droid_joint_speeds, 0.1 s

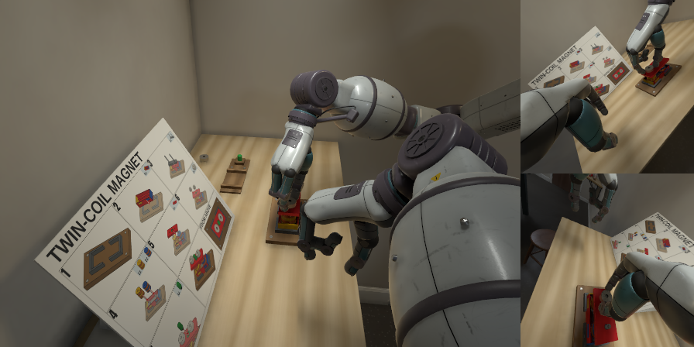R joints 45 38 -27 108 71 -82 -34, 629 -162 92, 1 1 -100, 32 95 1, 13, tips 21 35 153, 23 83 155, 9 54 92. L joints 81 47 -81 137 35 -87 77, 520 59 153, 1 0 -100, -98 18 -1, 29, tips 22 -24 154, 22 -92 155, 9 -54 92. Torso joints 525. Base. Camera 523 478 570, 22 -81 -54, -96 -27 0

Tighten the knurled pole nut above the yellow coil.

[-0.31, -0.02, 0.12, 0.47, -1.07, 0.21, 1.59, 1.00, 0.004, 0.028, -0.009, 0.005, -0.030, -0.009, 0.000, -0.006, -0.022, 0.00, 0.00, 0.00, 0.00, 0.00, 0.00, 0.00, 0.75, 0.000, 0.000, 0.000, 0.000, 0.000, 0.000, 0.000, 0.000, 0.000, 0.001, 0.000, 0.000, 0.00]
